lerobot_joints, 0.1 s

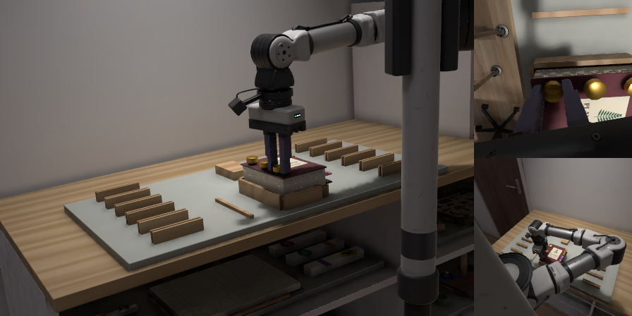R joints 18 88 -97 131 83 -86 -7, 484 266 98, 2 1 -100, 85 52 2, 24. Torso joints 688. Base. Camera -612 524 418, 95 -15 -26, -18 -98 -8
{"j1.pos": 18.1, "j2.pos": 88.0, "j3.pos": -97.2, "j4.pos": 131.4, "j5.pos": 82.6, "j6.pos": -86.0, "j7.pos": -7.4, "grip.pos": 22, "t1.pos": 687.8, "forward.pos": 0.0, "left.pos": 0.0, "turn_left.pos": 0.0}

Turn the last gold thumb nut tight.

{"j1.pos": 18.5, "j2.pos": 85.8, "j3.pos": -96.7, "j4.pos": 131.5, "j5.pos": 81.4, "j6.pos": -87.6, "j7.pos": 22.2, "grip.pos": 0, "t1.pos": 690.0, "forward.pos": 0.1, "left.pos": 0.2, "turn_left.pos": 0.0}
